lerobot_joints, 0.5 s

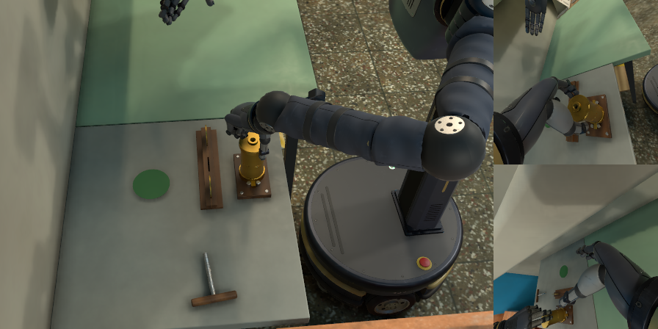R joints 38 34 -27 105 -117 58 -93, 600 -81 254, 7 96 -29, 91 -18 -38, 96, tips 15 -12 123, 21 106 124, 4 106 125, -13 107 122, -28 104 102. L joints 100 63 -117 109 110 -39 -36, 481 219 124, 0 0 -100, -38 92 0, 63, tips 15 -7 124, 24 -85 125, 6 -86 125, -10 -40 64, -21 -39 59. Torso joints 721. Camera 593 1014 1057, -8 -62 -78, -99 11 1
{"right_j1.pos": 37.5, "right_j2.pos": 33.7, "right_j3.pos": -27.0, "right_j4.pos": 105.0, "right_j5.pos": -117.4, "right_j6.pos": 58.2, "right_j7.pos": -93.3, "right_grip.pos": 100, "right_thumb_x.pos": 14.9, "right_thumb_y.pos": -12.0, "right_thumb_z.pos": 123.1, "right_index_x.pos": 21.1, "right_index_y.pos": 105.6, "right_index_z.pos": 124.2, "right_middle_x.pos": 3.9, "right_middle_y.pos": 106.3, "right_middle_z.pos": 125.3, "right_ring_x.pos": -12.5, "right_ring_y.pos": 106.7, "right_ring_z.pos": 121.6, "right_little_x.pos": -28.1, "right_little_y.pos": 104.3, "right_little_z.pos": 102.2, "left_j1.pos": 100.0, "left_j2.pos": 63.4, "left_j3.pos": -117.5, "left_j4.pos": 108.9, "left_j5.pos": 110.1, "left_j6.pos": -38.6, "left_j7.pos": -36.0, "left_grip.pos": 66, "left_thumb_x.pos": 14.9, "left_thumb_y.pos": -7.2, "left_thumb_z.pos": 124.3, "left_index_x.pos": 23.9, "left_index_y.pos": -85.4, "left_index_z.pos": 125.3, "left_middle_x.pos": 6.5, "left_middle_y.pos": -85.7, "left_middle_z.pos": 125.3, "left_ring_x.pos": -9.8, "left_ring_y.pos": -39.8, "left_ring_z.pos": 64.3, "left_little_x.pos": -21.1, "left_little_y.pos": -39.4, "left_little_z.pos": 59.1, "t1.pos": 721.0}

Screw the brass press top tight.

{"right_j1.pos": 37.5, "right_j2.pos": 33.7, "right_j3.pos": -27.0, "right_j4.pos": 104.9, "right_j5.pos": -117.4, "right_j6.pos": 58.1, "right_j7.pos": -93.4, "right_grip.pos": 100, "right_thumb_x.pos": 14.9, "right_thumb_y.pos": -12.0, "right_thumb_z.pos": 123.1, "right_index_x.pos": 21.1, "right_index_y.pos": 105.6, "right_index_z.pos": 124.2, "right_middle_x.pos": 3.9, "right_middle_y.pos": 106.3, "right_middle_z.pos": 125.3, "right_ring_x.pos": -12.6, "right_ring_y.pos": 106.7, "right_ring_z.pos": 121.6, "right_little_x.pos": -28.2, "right_little_y.pos": 104.3, "right_little_z.pos": 102.2, "left_j1.pos": 100.3, "left_j2.pos": 65.8, "left_j3.pos": -118.6, "left_j4.pos": 121.6, "left_j5.pos": 62.0, "left_j6.pos": -38.8, "left_j7.pos": 35.1, "left_grip.pos": 66, "left_thumb_x.pos": 15.0, "left_thumb_y.pos": -6.9, "left_thumb_z.pos": 124.3, "left_index_x.pos": 23.9, "left_index_y.pos": -85.1, "left_index_z.pos": 125.3, "left_middle_x.pos": 6.5, "left_middle_y.pos": -85.9, "left_middle_z.pos": 125.3, "left_ring_x.pos": -9.8, "left_ring_y.pos": -39.8, "left_ring_z.pos": 66.0, "left_little_x.pos": -20.9, "left_little_y.pos": -39.9, "left_little_z.pos": 58.4, "t1.pos": 722.0}
